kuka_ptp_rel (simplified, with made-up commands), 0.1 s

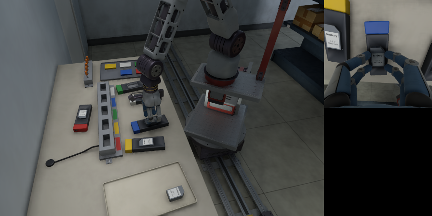R joints 26 29 123 0 27 111, 696 -197 54, 0 0 -100, -73 -69 0, 30, tips 19 -23 146, 18 23 147, -18 23 146, -18 -24 146. Torso joints 389. Base. Camera 1335 142 744, -68 -31 -66, -42 91 0

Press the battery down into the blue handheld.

PTP_REL {A1 0.00, A2 -0.12, A3 -0.01, A4 0.00, A5 0.14, A6 0.00}
GRIP(22.2)
SET_thumb({thumb_x 0.0, thumb_y -6.2, thumb_z 0.0})
SET_index({index_x 0.0, index_y 5.4, index_z -0.9})
SET_middle({middle_x 0.0, middle_y 5.3, middle_z -1.0})
SET_ring({ring_x 0.0, ring_y -5.2, ring_z -0.9})
